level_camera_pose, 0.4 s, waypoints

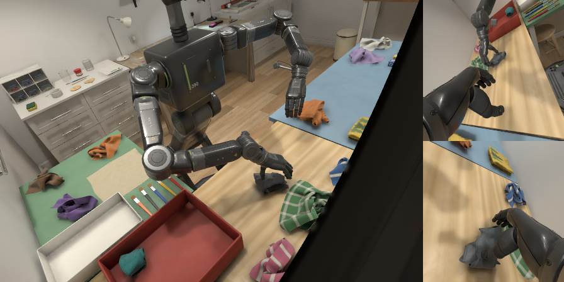R 124 771 659, -1 100 0, 99 1 16, 77, tips 15 0 125, 21 93 126, 4 93 125, -13 93 122, -28 94 107. L 246 650 914, -3 100 -6, 42 7 91, 62, tips 15 -8 124, 21 -85 125, 4 -85 125, -13 -86 122, -28 -88 110. Base. Camera 1619, -11 64 76, 99 17 0
R531693415499600500599501516077t500500500i500500500m500500500r500500500l500500500 L562663478497600494542507591062t500500500i500500500m500500500r500500500l500500500 B500500500

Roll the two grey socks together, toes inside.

R530693414489599498598511516087t500494500i500506500m500507500r500507500l500505498
